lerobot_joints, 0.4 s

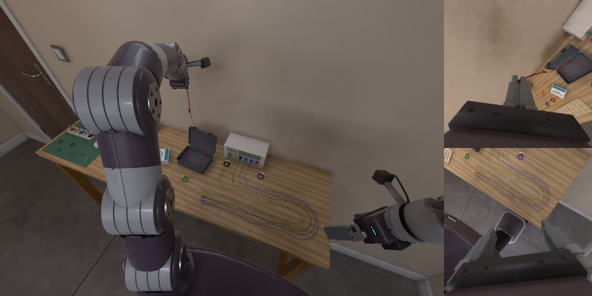R joints 22 -10 -1 141 29 51 99, 294 -192 320, 19 33 -93, 66 -74 -13, 94. L joints 21 18 -3 94 2 24 89, 578 387 445, 69 25 -68, -63 -25 -73, 5. Torso joints 782. Base. Head 21 48. Camera 15 29 807, 62 24 -74, 36 -93 0
{"right_j1.pos": 22.0, "right_j2.pos": -10.0, "right_j3.pos": -0.8, "right_j4.pos": 141.0, "right_j5.pos": 29.1, "right_j6.pos": 50.7, "right_j7.pos": 98.7, "right_grip.pos": 100, "left_j1.pos": 21.3, "left_j2.pos": 17.7, "left_j3.pos": -2.7, "left_j4.pos": 93.7, "left_j5.pos": 1.9, "left_j6.pos": 24.2, "left_j7.pos": 88.5, "left_grip.pos": 5, "t1.pos": 782.4, "forward.pos": 0.0, "left.pos": 0.0, "turn_left.pos": 0.0, "pan.pos": 21.0, "tilt.pos": 48.0}

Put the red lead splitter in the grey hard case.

{"right_j1.pos": 22.0, "right_j2.pos": -10.0, "right_j3.pos": -0.8, "right_j4.pos": 140.9, "right_j5.pos": 29.0, "right_j6.pos": 50.7, "right_j7.pos": 98.7, "right_grip.pos": 100, "left_j1.pos": 25.9, "left_j2.pos": 22.7, "left_j3.pos": -0.9, "left_j4.pos": 91.6, "left_j5.pos": 4.1, "left_j6.pos": 25.5, "left_j7.pos": 85.2, "left_grip.pos": 0, "t1.pos": 782.4, "forward.pos": -0.1, "left.pos": 0.1, "turn_left.pos": 0.0, "pan.pos": 21.0, "tilt.pos": 48.0}
